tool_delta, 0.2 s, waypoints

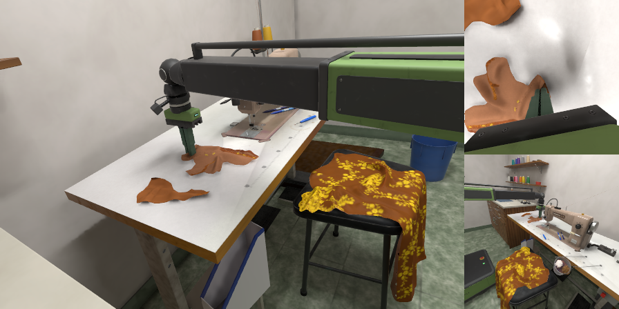R -192 397 813, 0 100 0, -84 0 54, 2. Camera 1175, -6 47 88, 99 14 0

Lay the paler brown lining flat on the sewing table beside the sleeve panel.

R500500505500500500499
